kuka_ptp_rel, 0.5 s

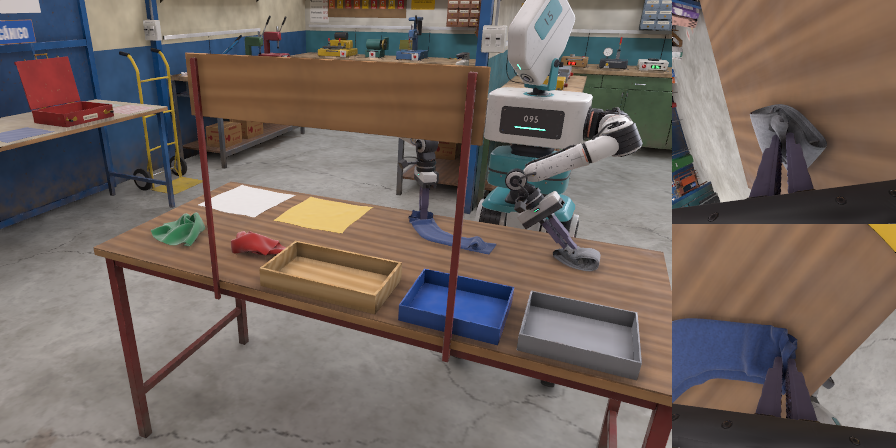R joints 72 73 -85 129 78 -81 111, 347 -288 815, 5 3 -100, -81 -58 -6, 6. L joints 97 11 -119 91 87 -106 77, 438 211 843, 0 70 -71, -1 -71 -70, 8. Torso joints 314. Base. Camera 2022 311 1523, -80 -46 -39, -50 87 0

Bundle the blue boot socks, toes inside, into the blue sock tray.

R: GRIP(6.0)
L: PTP_REL {A1 1.93, A2 -1.93, A3 -2.59, A4 -0.53, A5 2.65, A6 2.29, A7 0.28}
L: GRIP(5.8)
